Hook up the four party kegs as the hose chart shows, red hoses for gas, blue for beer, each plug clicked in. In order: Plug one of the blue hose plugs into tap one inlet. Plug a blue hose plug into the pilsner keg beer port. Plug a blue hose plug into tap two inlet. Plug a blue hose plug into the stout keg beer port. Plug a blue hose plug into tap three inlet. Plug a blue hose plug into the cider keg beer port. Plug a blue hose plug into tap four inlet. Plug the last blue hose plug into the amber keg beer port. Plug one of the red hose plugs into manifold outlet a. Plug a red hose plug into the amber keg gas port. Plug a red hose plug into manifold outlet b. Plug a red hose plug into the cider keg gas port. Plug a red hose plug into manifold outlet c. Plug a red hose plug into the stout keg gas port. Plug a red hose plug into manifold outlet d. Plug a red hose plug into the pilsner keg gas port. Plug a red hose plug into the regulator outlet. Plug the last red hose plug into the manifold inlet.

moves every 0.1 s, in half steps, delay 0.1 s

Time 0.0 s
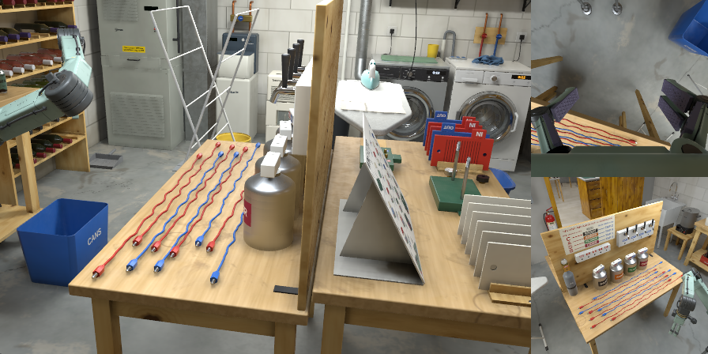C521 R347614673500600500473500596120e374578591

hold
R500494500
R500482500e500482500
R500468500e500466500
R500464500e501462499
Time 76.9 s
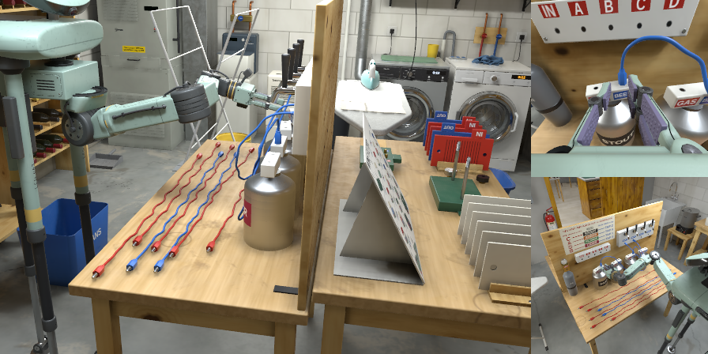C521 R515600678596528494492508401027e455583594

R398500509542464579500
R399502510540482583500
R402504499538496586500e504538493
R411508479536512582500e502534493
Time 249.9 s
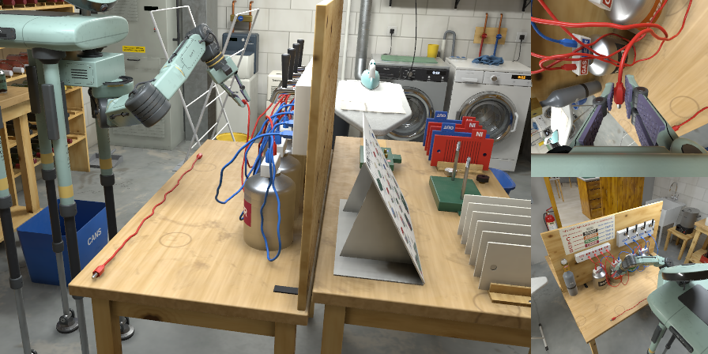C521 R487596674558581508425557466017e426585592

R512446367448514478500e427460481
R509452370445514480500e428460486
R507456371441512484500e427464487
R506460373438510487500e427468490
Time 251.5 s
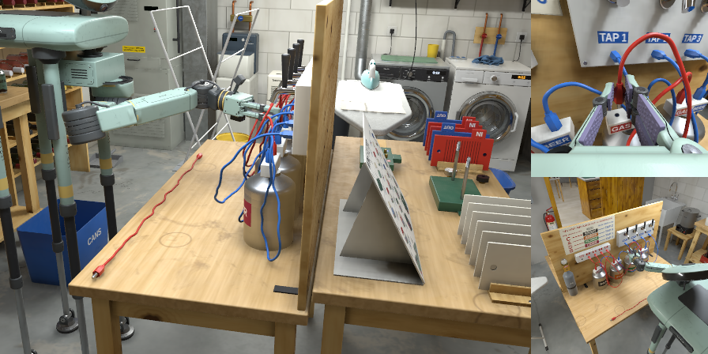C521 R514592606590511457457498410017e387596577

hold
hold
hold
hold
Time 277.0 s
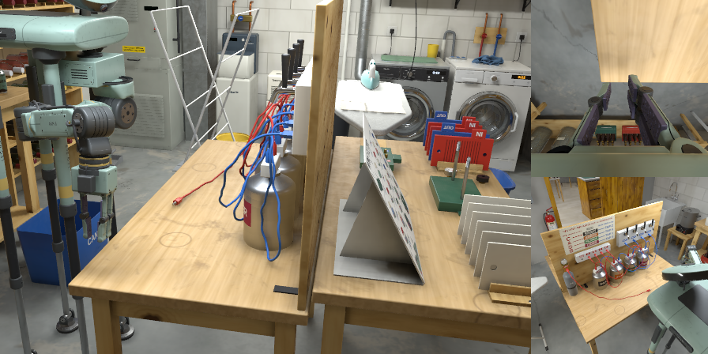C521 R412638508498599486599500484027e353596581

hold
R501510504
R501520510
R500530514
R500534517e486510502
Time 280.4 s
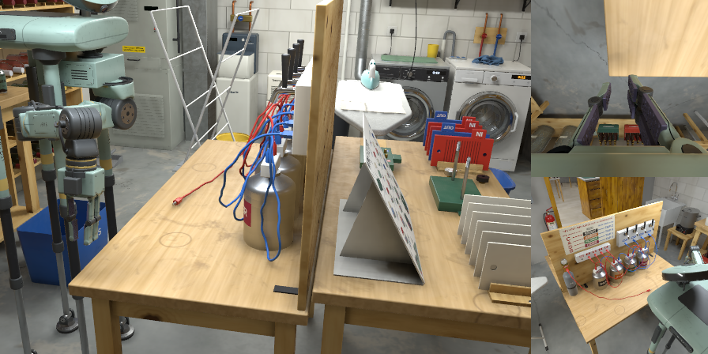C521 R406637505497599486599501483027e352597582

R524488574500506500500
R534490600501506499500
R540490617501506499500e461500517
R542490623500508500500e470468520
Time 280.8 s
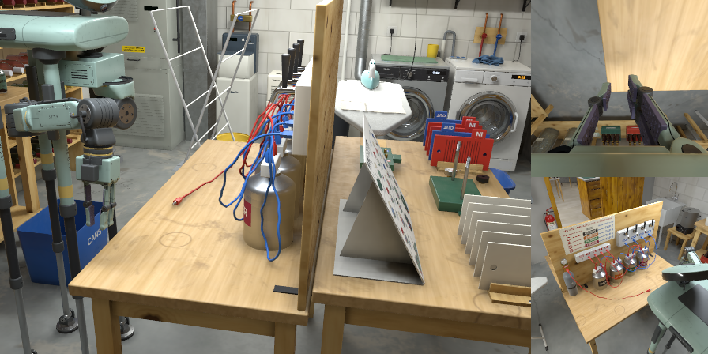C521 R412635522497599485598500480027e345595585

R543490630501508501500e474454522
R541492627503508500500e487462515
R542492628504508499500e496480507
R541492627503508500500e504486502
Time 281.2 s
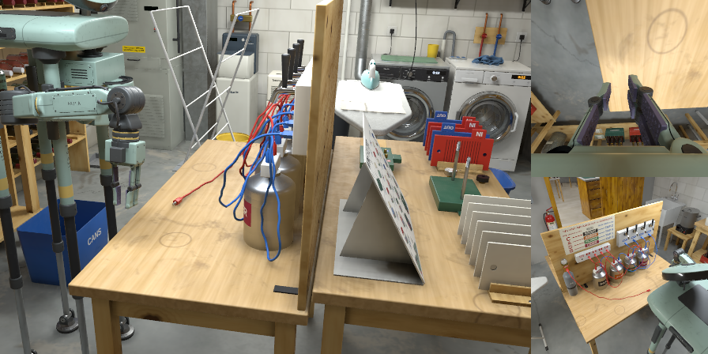C521 R419634545495599484597501475027e340589589

R543490630503506500500e514482498
R543490630503506500500e523478495
R544490627503506500500e531474492
R544490627503506500500e540470490
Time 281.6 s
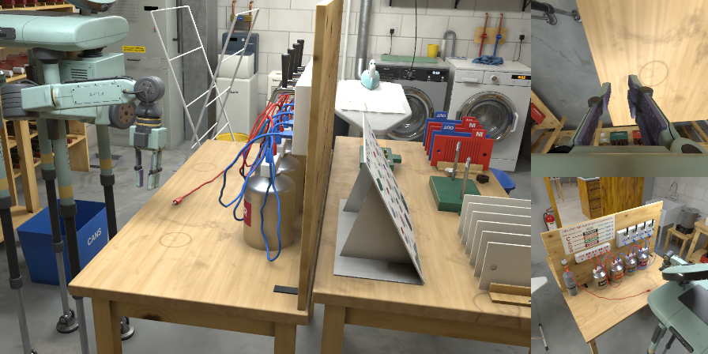C521 R428632574495599485595501470027e342585589

R544492627501506499500e550470488
R541498621501506499500e555470489
R538506613503506500500
R530518590503506500500e558498480
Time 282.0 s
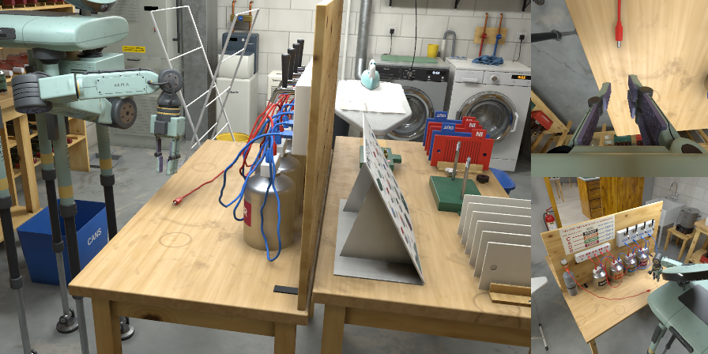C521 R436631599494599485594500466027e351578587

R522530564
R513534537
R507528519
R503516506501502499500
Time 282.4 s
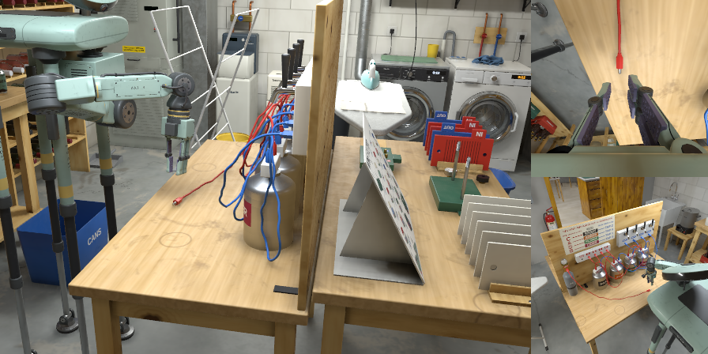C521 R440637611494599486593501464027e361578584

hold
hold
hold
R501512501500498500500
R503530506
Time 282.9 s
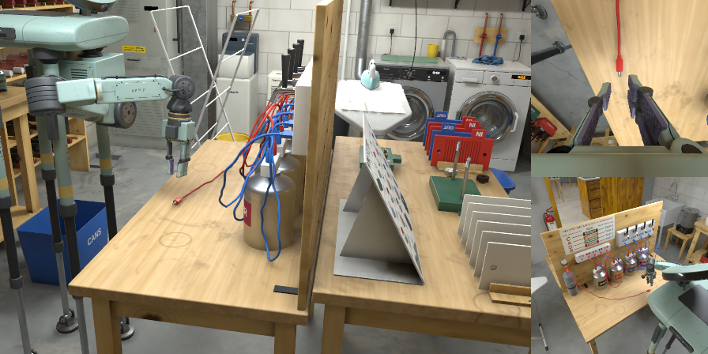C521 R440638611494599486593500463027e361579583

R505554514501496499500
R505572517501496499500
R505578517
R504572513500498500500e517524489
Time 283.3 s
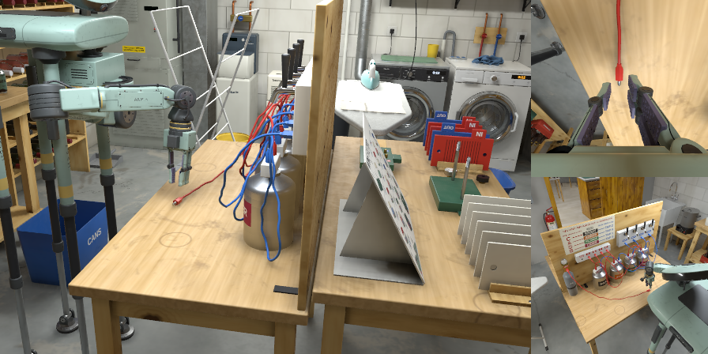C521 R441648613495599487594500465027e364584581

R501554507
R500538503
R500522500
R500512500
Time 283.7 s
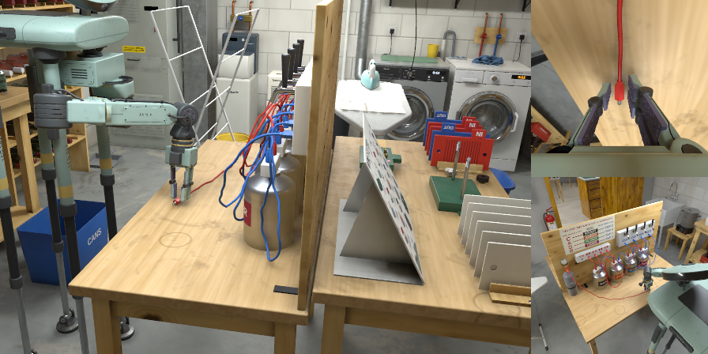C521 R442659615494599487594501466027e367588580

R500504500
R500502500
R500502500500500500473
hold
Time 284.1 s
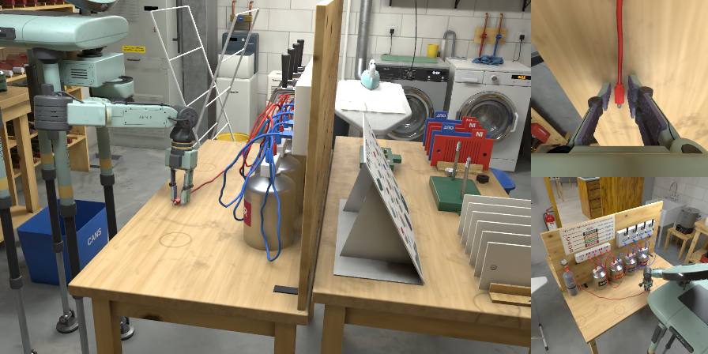C521 R442661615495599487594500466027e367589579

hold
hold
hold
hold
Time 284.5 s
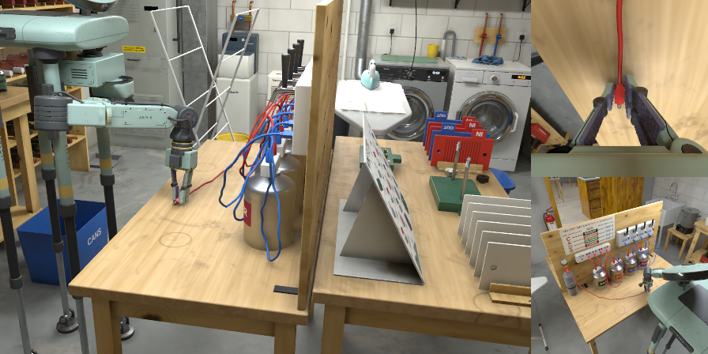C521 R442661615495599487594500466016e367589579

hold
hold
hold
hold
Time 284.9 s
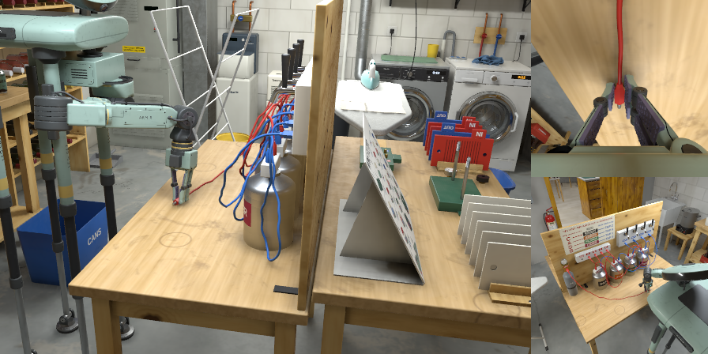C521 R442661615495599487594500466015e367589579

R500490500500498500500
R501476501500496500500
R506450506503492500500
R510428510506488500500
R515406516507480499500e500468508
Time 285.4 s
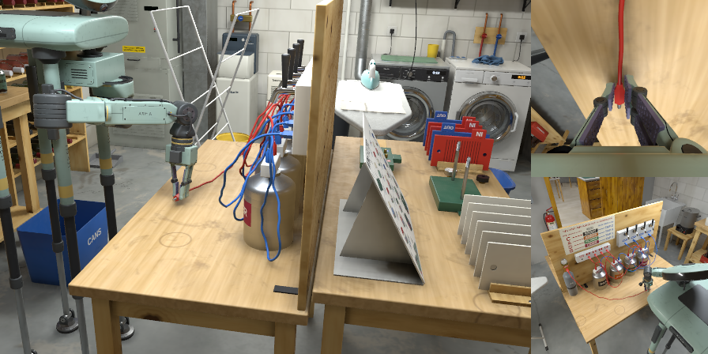C521 R442656615496599487595500469015e366587580

R521392525510474499500e507466507
R524392543513470499500e525472503
R528400559514468498500e540476501
R532410577514466495500e554476501
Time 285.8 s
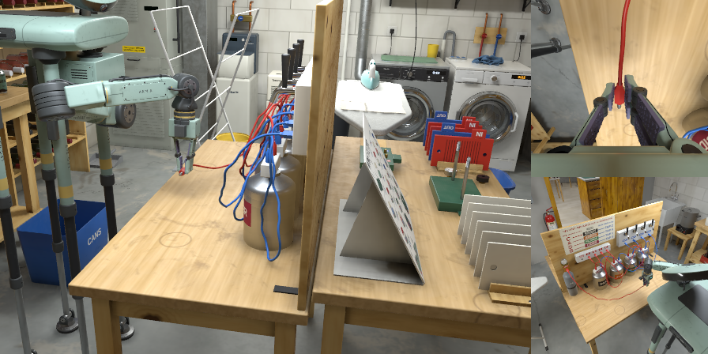C521 R446635621499600493599500485015e368581581

R535418589516466493500
R534420597516466493500
R534424600516466493500
R536424601516466490500
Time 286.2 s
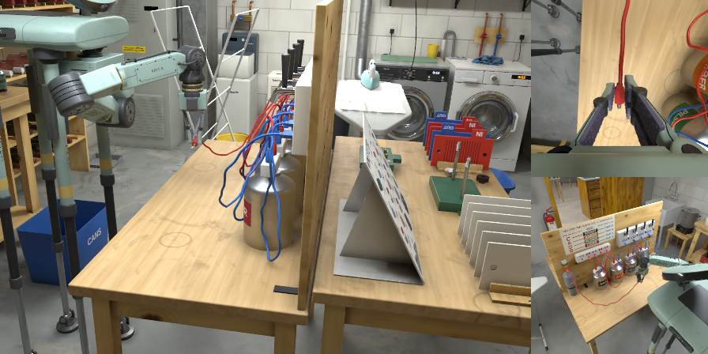C521 R452618638503600503600497509015e381576582

R536424601516466490500e579472519
R536424601514466489500
R536424601514468489500
R537426600514468486500e603502529
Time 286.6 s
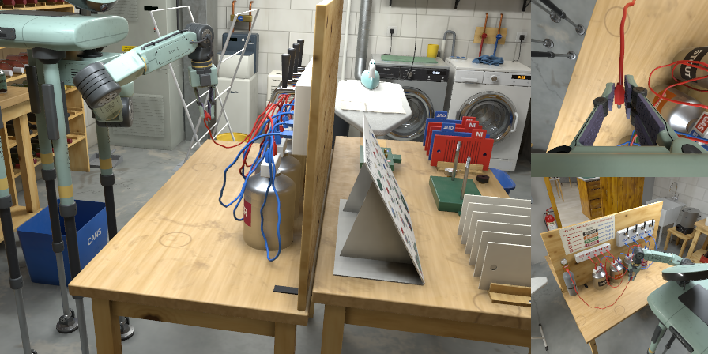C521 R459602658507599514594488531015e397570586

R540428597513466485500e605504535
R550436593512462483500e599498543
R561446591510462485500e588486552
R577464581508460482500e585496554
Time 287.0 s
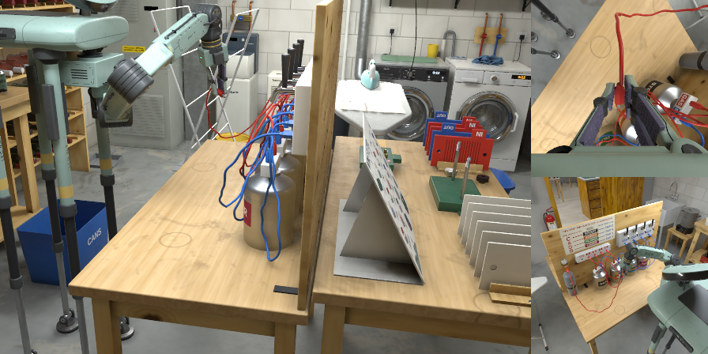C521 R468587678512596525582476552015e418568594

R594476576508456479500e585504557
R604484572506454478500
R610486572505454476500
R611488571503456475500
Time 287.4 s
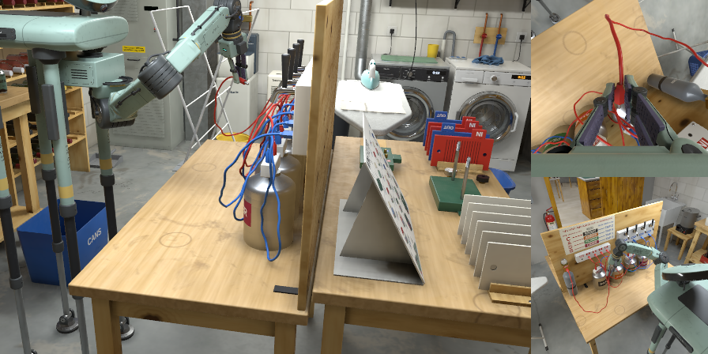C521 R485581694515593534559465572015e435568606

R610492564502458476500
R613494549502462476500e556512568
R617500535502468479500e548512565
R617504513503478483500e541512558
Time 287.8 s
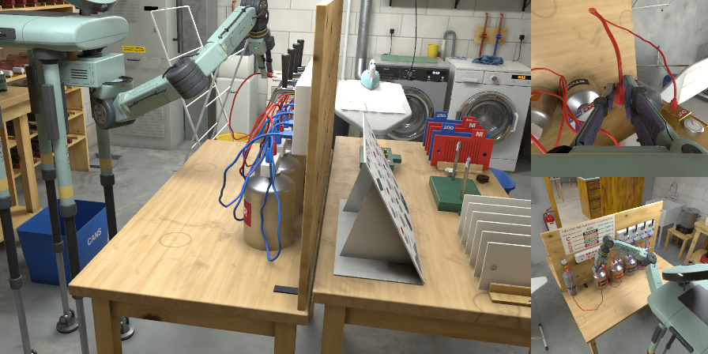C521 R505579707517590539532457584015e450571622

R615508499503486489500e537512556
R599508488502492493500
R581506486500496494500
R553504489
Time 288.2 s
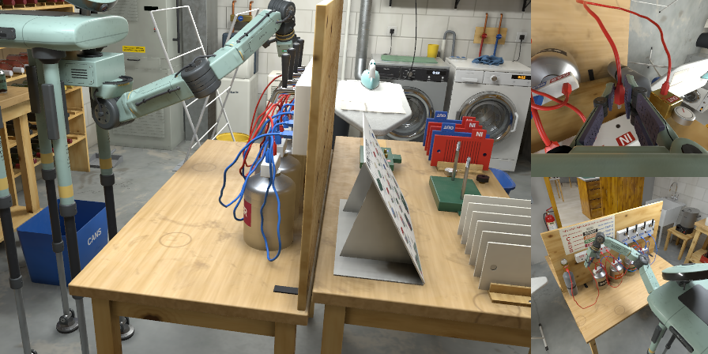C521 R530579709518588544514453587015e458573635

R530504491
R514502495
hold
hold
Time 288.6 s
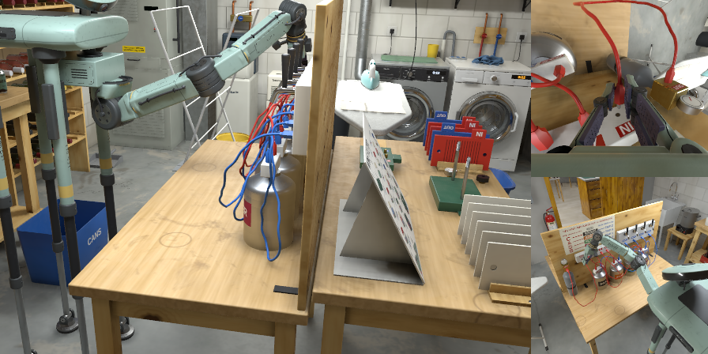C521 R537580708520587544513453587015e460573640

R500500497
hold
hold
hold
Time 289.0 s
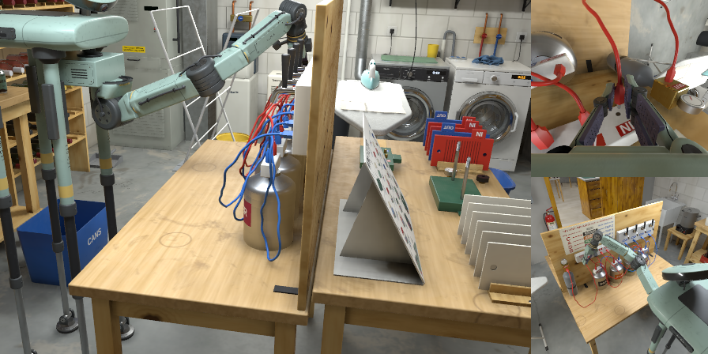C521 R538580708520587544513453587015e460573640

hold
hold
hold
hold
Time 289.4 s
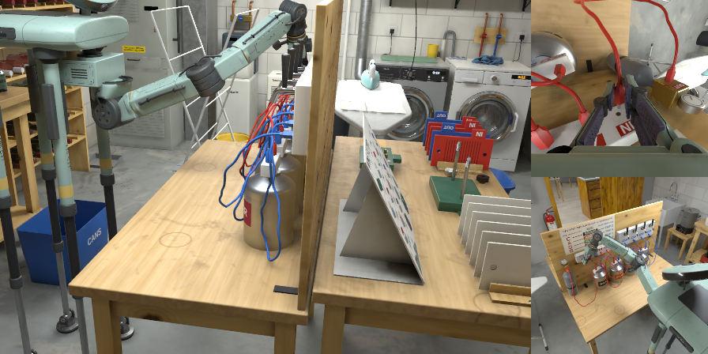C521 R538580708520587544513453587015e460573640

hold
hold
hold
R510502499
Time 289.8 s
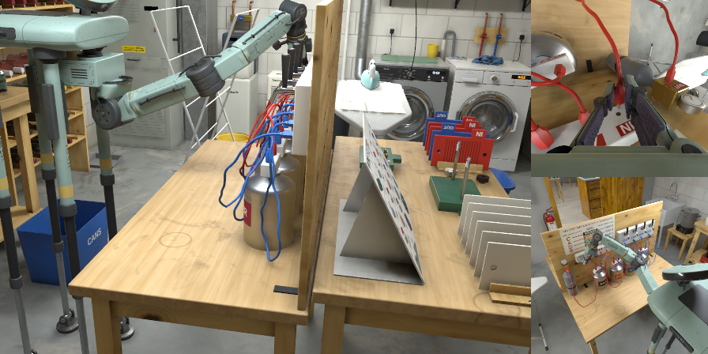C521 R538580708520587544513453587015e460573640

R518504496
R521506496
R517502498500500497500
R513500499
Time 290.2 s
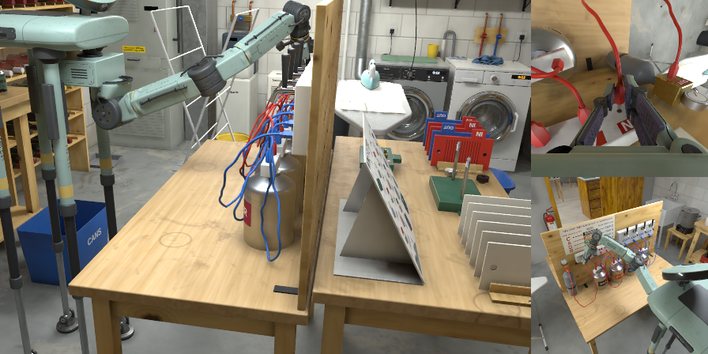C521 R541581707520587544513453587015e461574642

R511498497
R510500499
R509500497
hold
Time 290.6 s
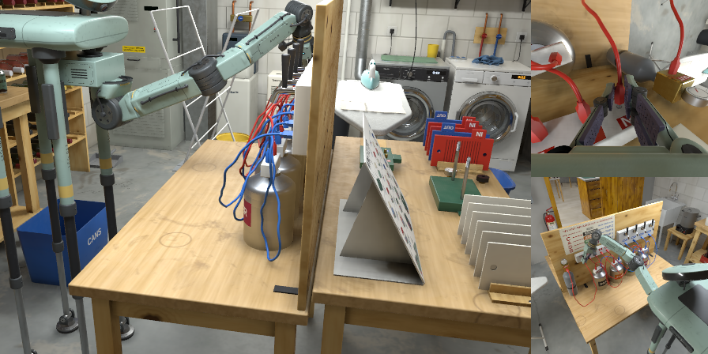C521 R543580707521587544512453587015e461573644

hold
R503502500
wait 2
R507502499
R511502497
R516504496
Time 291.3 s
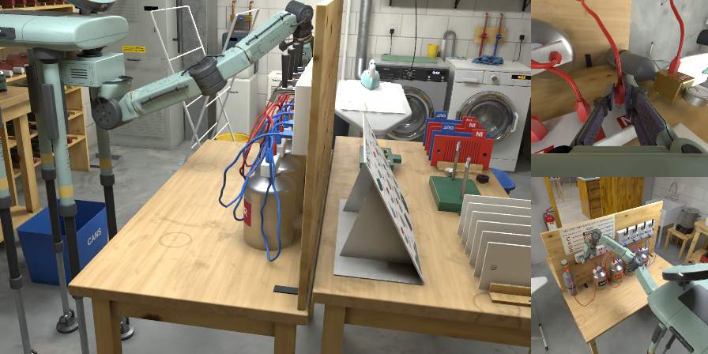C521 R543580706521587544512453587015e461573645

R517504495499502499500
R514504495
R519504493500504497500
R521506493
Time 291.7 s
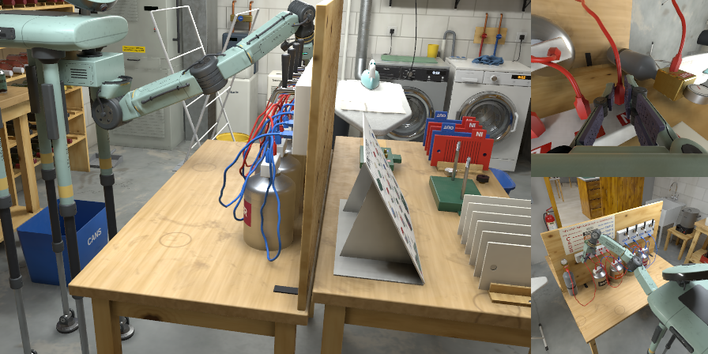C521 R545580706520588544512453588015e462573647

R524506491500506497500
hold
hold
hold
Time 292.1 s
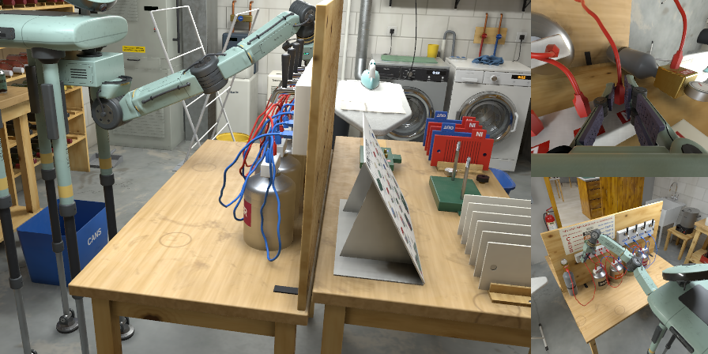C521 R546580706521587544513453587015e462573648

R507504496499502499500
R503502500500500500512
R500502500
R500502500500500500500
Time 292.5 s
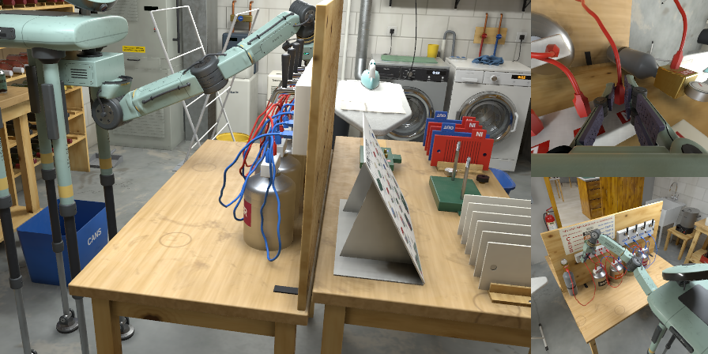C521 R546580706520587544512453587016e462573648

hold
hold
hold
hold
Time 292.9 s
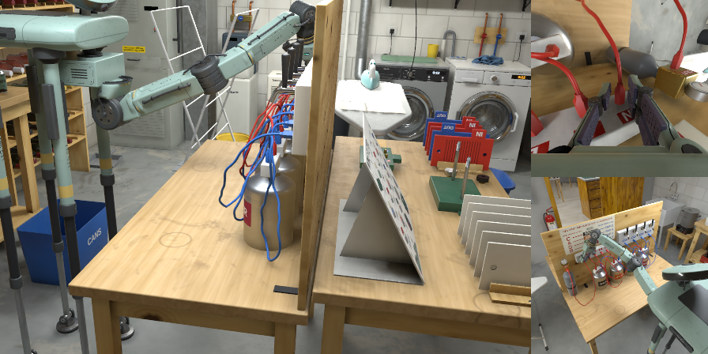C521 R546581706520587544512453587027e462573648

R494490497
R487480493
R471466487e485480478
R454456486e478476466
R434448488e473476451
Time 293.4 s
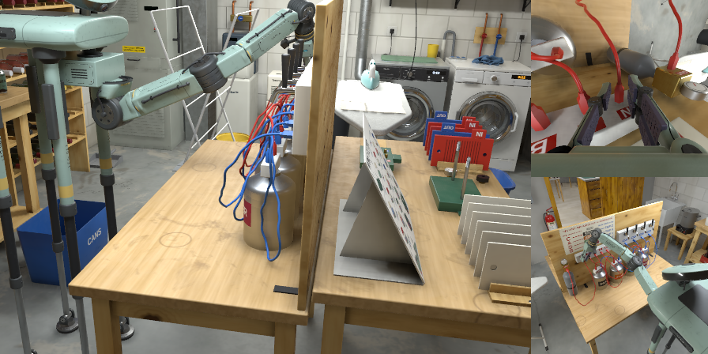C521 R544577705520587544512453587027e461571646

R418448492e472480444
R407452498e468482440
R400456502e465482445
R397458505e466482452
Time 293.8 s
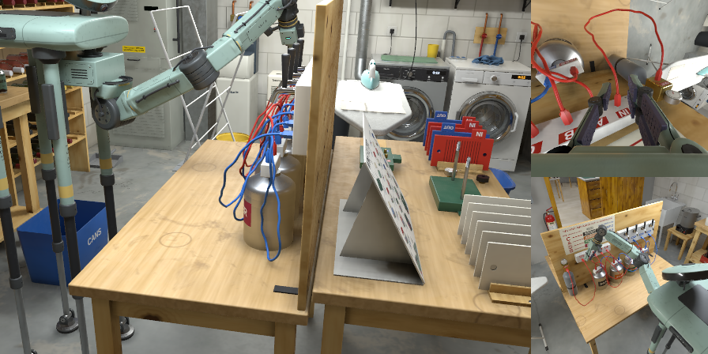C521 R531568703521587544512453587027e455567635

R398460506e467482460
R398458506e467478465
R399458505e467478471
R408462505e469480477
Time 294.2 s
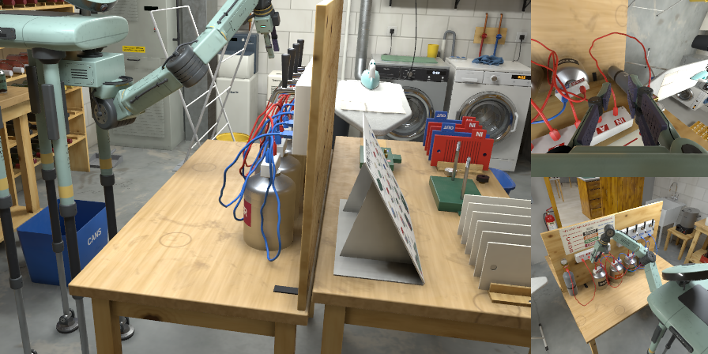C521 R507559704521587544512453587027e447563625

R422468505e474482484
R445478503
R465486501
R483494502
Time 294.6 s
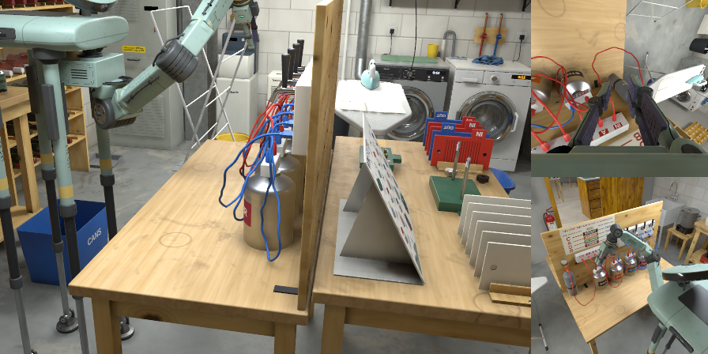C521 R492552704521587544512453587027e442559621

hold
hold
hold
hold
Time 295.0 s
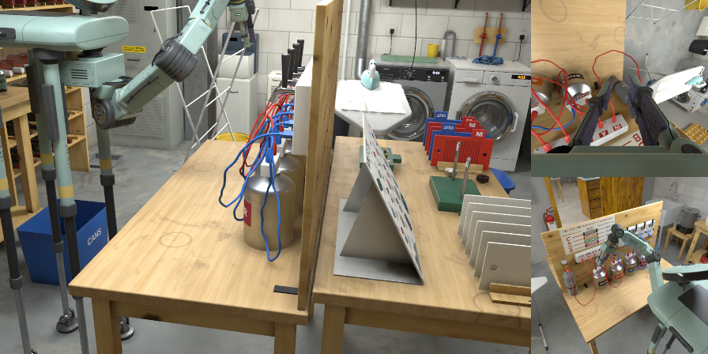C521 R489551705520587544512453587027e441559621

hold
hold
hold
hold
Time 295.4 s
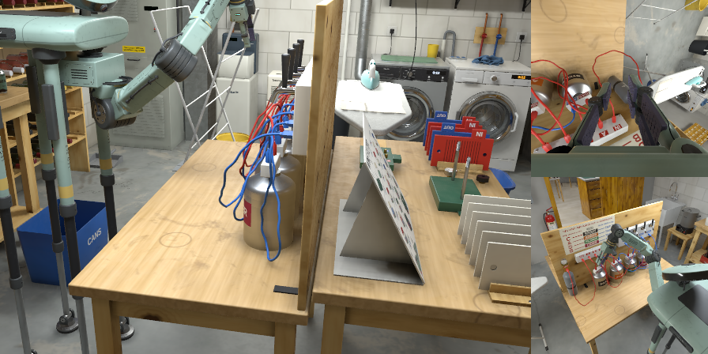C521 R489551705520587544512453587027e441559621

hold
hold
hold
hold
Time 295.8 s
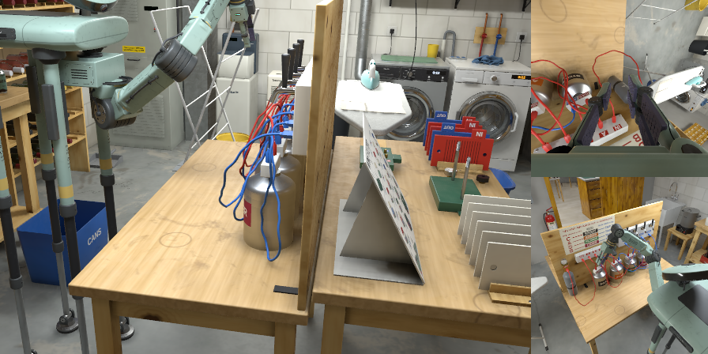C521 R489551705520587544512453587027e441559621

done
